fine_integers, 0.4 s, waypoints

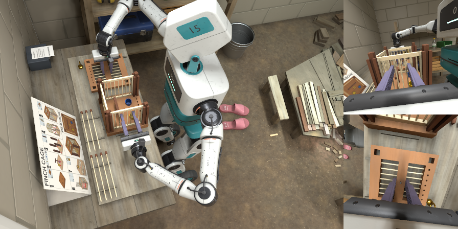R 389 -319 911, 0 0 -100, 100 -1 0, 31. L 368 48 1038, 0 -100 -8, -100 0 0, 46. Base. Camera 542 706 2328, -26 -41 -87, -94 32 12
38937,-31918,91068,22333,22069,29,3149,36846,4793,103839,12683,-12696,11648,4553,0,0,0

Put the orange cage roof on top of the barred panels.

38957,-31957,92068,22341,22064,24,0,36853,5844,103928,12689,-12702,11652,4566,-22,1,0
